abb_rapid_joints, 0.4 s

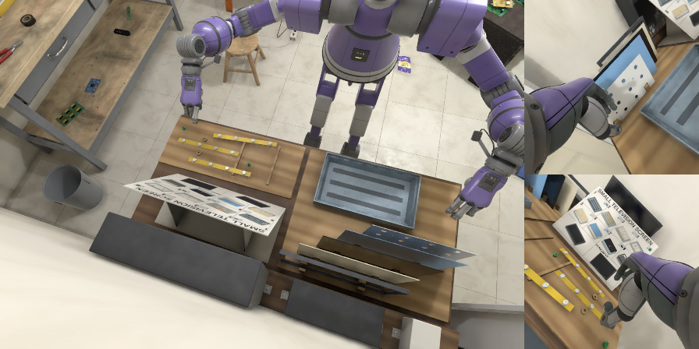R joints -6 44 47 114 74 -68 -30, 374 -471 996, 25 -3 -97, 93 28 23, 32, tips 16 15 108, 16 79 110, 6 44 74, -10 40 66. L joints 19 51 17 117 61 -71 -9, 461 360 1015, 21 0 -98, -92 34 -19, 30, tips 15 -25 124, 23 -70 126, 7 -70 125, -10 -40 67. Torso joints 482. Camera 836 -28 1853, -34 -18 -92, -31 95 -7
T_ROB_R: MoveAbsJ [-5.7,44.5,47.3,113.6,74.4,-67.8,-30.2], vmax, fine, tool0;
T_ROB_R: g_MoveTo 31.6;
T_ROB_R: Set_thumb [15.6,14.6,108.4];
T_ROB_R: Set_index [15.5,78.7,109.5];
T_ROB_R: Set_middle [6.0,43.5,74.4];
T_ROB_R: Set_ring [-10.0,40.3,66.3];
T_ROB_L: MoveAbsJ [18.9,50.6,17.5,117.1,61.1,-71.1,-9.1], vmax, fine, tool0;
T_ROB_L: g_MoveTo 29.7;
T_ROB_L: Set_thumb [15.0,-24.9,124.0];
T_ROB_L: Set_index [23.5,-69.5,125.6];
T_ROB_L: Set_middle [6.5,-69.6,124.9];
T_ROB_L: Set_ring [-10.0,-40.3,66.6];
Set_torso [481.8];

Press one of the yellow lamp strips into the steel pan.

T_ROB_R: MoveAbsJ [-5.4,44.2,47.2,113.0,77.2,-68.2,-32.7], vmax, fine, tool0;
T_ROB_R: Set_thumb [15.5,14.4,108.5];
T_ROB_R: Set_index [15.5,78.8,109.5];
T_ROB_R: Set_middle [6.0,43.5,74.5];
T_ROB_R: Set_ring [-10.0,40.3,66.4];
T_ROB_L: g_MoveTo 29.9;
T_ROB_L: Set_thumb [15.1,-24.6,124.0];
T_ROB_L: Set_index [23.3,-69.5,124.9];
T_ROB_L: Set_middle [6.5,-69.7,124.9];
T_ROB_L: Set_ring [-10.0,-40.3,66.7];
